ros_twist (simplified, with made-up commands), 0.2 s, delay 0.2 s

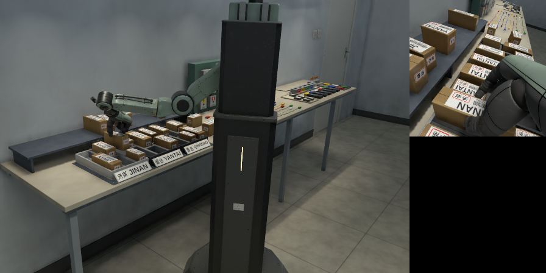R 30 654 52, 19 33 -93, 87 -50 0, 25, tips 19 26 149, 20 86 150, 8 54 76, -13 52 68. Base. Camera -1602 -93 666, 93 17 -34, 19 -98 3

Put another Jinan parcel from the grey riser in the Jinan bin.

twist: {linear: {x: -0.002, y: -0.001, z: -0.023}, angular: {x: 0.01, y: -0.02, z: 0.00}}
gripper: {position: 0.010}
thumb: {thumb_x: 0.000, thumb_y: 0.000, thumb_z: 0.000}
index: {index_x: 0.000, index_y: 0.000, index_z: 0.000}
middle: {middle_x: 0.000, middle_y: 0.000, middle_z: 0.000}
ring: {ring_x: 0.000, ring_y: 0.000, ring_z: 0.000}
cmd_vel: {linear: {x: 0.000, y: 0.000}, angular: {z: 0.00}}
